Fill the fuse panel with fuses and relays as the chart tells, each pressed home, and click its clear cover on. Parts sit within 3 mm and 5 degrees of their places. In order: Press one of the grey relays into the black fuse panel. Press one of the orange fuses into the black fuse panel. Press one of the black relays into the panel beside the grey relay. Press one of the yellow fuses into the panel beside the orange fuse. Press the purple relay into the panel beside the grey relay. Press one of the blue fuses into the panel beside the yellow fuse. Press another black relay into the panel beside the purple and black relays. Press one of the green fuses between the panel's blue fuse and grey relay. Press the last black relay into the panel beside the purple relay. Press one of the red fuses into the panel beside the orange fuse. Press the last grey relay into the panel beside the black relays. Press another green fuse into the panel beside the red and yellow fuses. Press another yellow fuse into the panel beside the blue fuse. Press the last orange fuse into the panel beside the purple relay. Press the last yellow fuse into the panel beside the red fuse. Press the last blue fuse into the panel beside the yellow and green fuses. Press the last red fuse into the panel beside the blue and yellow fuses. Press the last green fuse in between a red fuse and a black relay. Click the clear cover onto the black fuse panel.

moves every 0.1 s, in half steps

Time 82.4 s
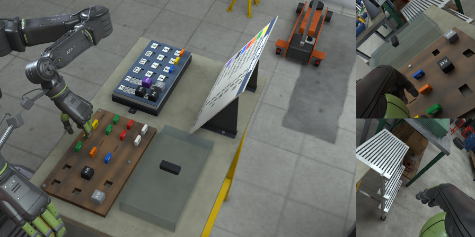C547 R442714374500600500589500455096t515488623i521606624m504606625r487607622l472604602e358709384 L443768477500600500408500538020t515478624i515429625m506457574r490460566l479461559e450725557

L494526498
L499512502
L499502502
hold
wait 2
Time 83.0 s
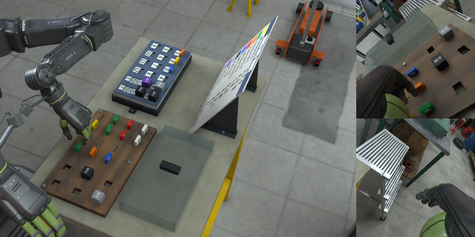C547 R442714374500600500589500455096t515488623i521606624m504606625r487607622l472604602e359709384 L443771477500600500408500538020t515478624i515429625m506457574r490460566l479461559e451727557

hold
L500498504
hold
L500500504
hold
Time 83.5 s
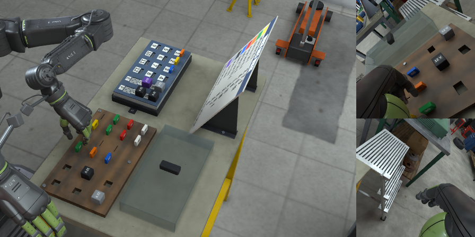C547 R442714374500600500589500455096t515488623i521606624m504606625r487607622l472604602e359709384 L443772477500600500408500538020t515478624i515429625m506457574r490460566l479461559e450727557

L499498502
L497500501t500496500i500506500
L498510499
L498524499i500506500
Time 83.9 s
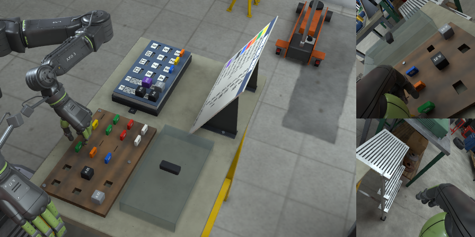C547 R442714374500600500589500455096t515488623i521606624m504606625r487607622l472604602e359709384 L443773477500600500408500538015t515475624i515433626m506457574r490460566l479461559e451728557

L497528501t500497501i501506500
L497522501t500497501i501506500
L499512502t500496500i501506500
Lt500494500i500506500
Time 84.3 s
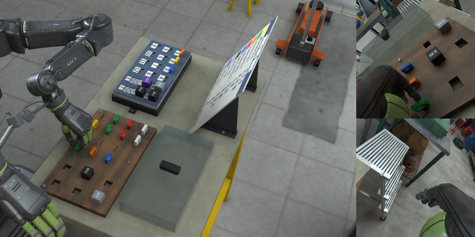C547 R442714374500600500589500455096t515488623i521606624m504606625r487607622l472604602e359709384 L443778477500600500408500538008t515471625i516440626m506457574r490460566l479461559e451731557

Lt500494500i500506500
Lt500495500i501506500
Lt500494500i501506500
Lt500494500i501504500
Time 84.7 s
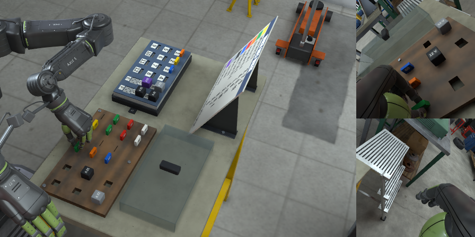C547 R442714374500600500589500455096t515488623i521606624m504606625r487607622l472604602e359709384 L443778477500600500408500538000t515466625i516445627m506457574r490460566l479461559e451731557

Lt500495498i500505498
Lt500492497i501510496m500500498r500500498l500500498
Lt501489495i502514494m500500497r500500497l501500497
Lt501486495i502511495m500500497
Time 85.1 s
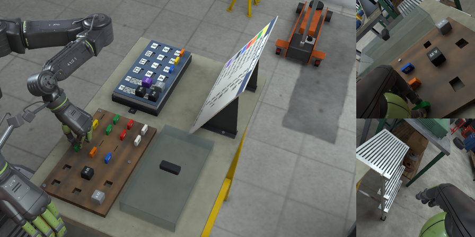C547 R442714374500600500589500455096t515488623i521606624m504606625r487607622l472604602e359709384 L443778477500600500408500538000t515467625i517448626m506457571r490460563l479461557e451731557

Li502509496m500500497r500500497l501499497
L495496502t501486496m500500497r500500497
L495480502m500500497l500499498
L497460503i501508496m500500497r500499497l500500498
L502442505
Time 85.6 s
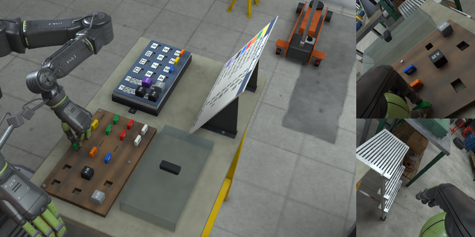C547 R442714374500600500589500455096t515488623i521606624m504606625r487607622l472604602e358709384 L443774477500600500408500538000t515467625i517449625m506457568r490459560l479460554e451729557

L512430513t502486496i501508496m500500497r500499497l500499498e493464519
L529430535e487466549
L547440555i501507497m500500497r500499498l500499498
L560462571
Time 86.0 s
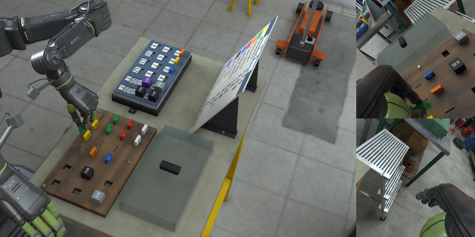C547 R442714374500600500589500455096t515488623i521606624m504606625r487607622l472604602e358709384 L449760484500600500408500538000t515467625i517449625m506457565r490458557l478459552e448723567

L566484578
L567496581500498500500i502507497m500499499r500499499l500499500
L567498581
L566498578498498499500
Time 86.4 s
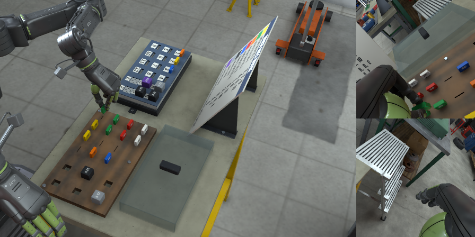C547 R442713374500600500589500455096t515488623i521606624m504606625r487607622l472604602e359709384 L464758502500600500407500538000t515467625i518449626m506456563r490457556l478458551e441728586

L566500578
L567498579e463512554
L567498579e464506546
L566500578501498498500
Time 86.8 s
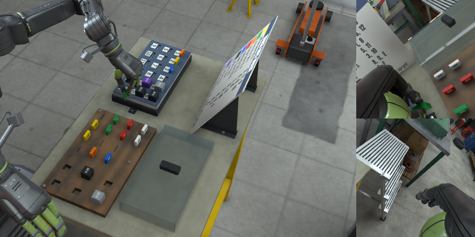C547 R442713374500600500589500455096t515488623i521606624m504606625r487607622l472604602e358709383 L479758519500600499407500537000t515467625i518449626m506456563r490457556l478458551e432731599

L566498578t504486496i500507497m500499500
L566496578500498500500
L565498580
L566500578
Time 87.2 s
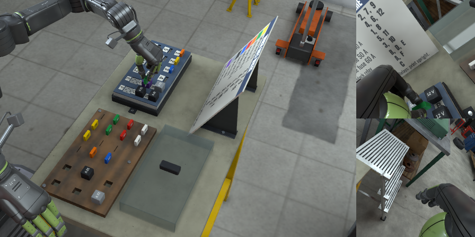C547 R442713374500600500589500455096t515488623i521606624m504606625r487607622l472604602e359709384 L494758537499600499407500536001t516467625i517449625m506455563r490457556l478458551e428733604

L564502576
L551512561
L537518547
L520522525503498499500
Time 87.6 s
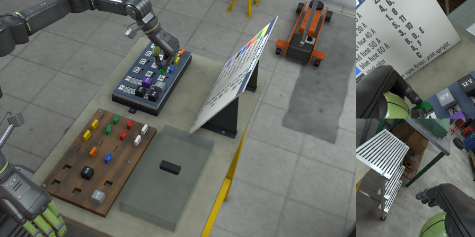C547 R442713374500600500589500455096t515488623i521606624m504606625r487607622l472604602e359709384 L506761551499600499407500536001t516467625i517449625m506455563r490457556l478458551e427734605

L505520509
L497510501501500498500
hold
hold
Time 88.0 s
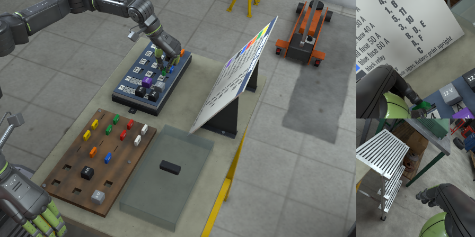C547 R442713374500600500589500455096t515488623i521606624m504606625r487607622l472604602e359709384 L507764552500600500406500535001t516467625i517449625m506455563r490457556l478458551e426735606

L499496497
L499498497
L503504497501500503500
L505512498
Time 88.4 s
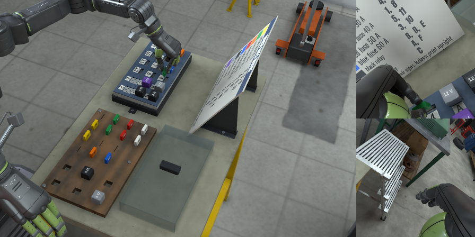C547 R442713374500600500589500455096t515488623i521606624m504606625r487607622l472604602e359709384 L508764552499600500406499535001t516467625i517449625m506455563r490457556l478458551e427735605

L503518497501500503500
L498520499
L496520499
L497516501
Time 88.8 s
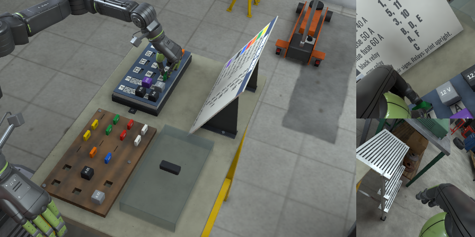C547 R442713374500600500589500455096t515488623i521606624m504606625r487607622l472604602e359709384 L508769552498600500406498535001t516467625i517449625m506455563r490457556l478458551e427736605

L498508499
hold
hold
hold
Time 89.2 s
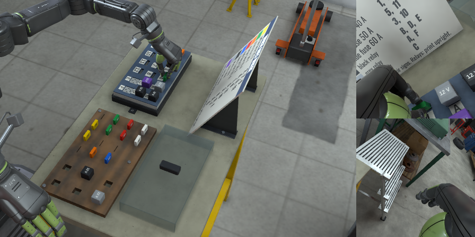C547 R442713374500600500589500455096t515488623i521606624m504606625r487607622l472604602e359709384 L508770552498600500406498535001t516467625i517449625m506455563r490457556l478458551e427736605

L497508503t504480493i502510495
L497512503t505470487i504521489m500501501r500500501l501501501
L497524503t506461480i507530481e492498503
L495534502i507532480
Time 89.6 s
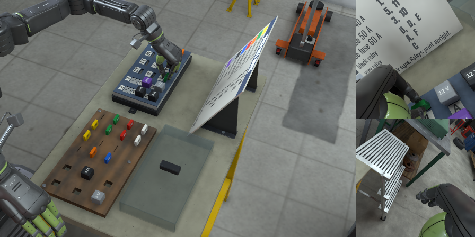C547 R442713374500600500589500455096t515488623i521606624m504606625r487607622l472604602e359709384 L509771552499600500406499535000t516464624i517447626m506455564r490457557l478459552e427736605

L494538504t506463481i508536478m500500499r499500499l500499499
L497542503t504464482
L499542504
L499536504
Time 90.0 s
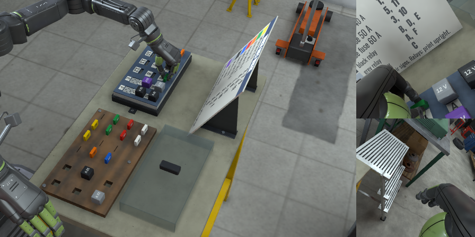C547 R441713374500600500589500455096t515488623i521606624m504606625r487607622l472604602e359709384 L508772552500600499406501535000t515464624i516448625m506455563r489457556l478458551e426736606

L499520502
L499504502
L499502502
hold
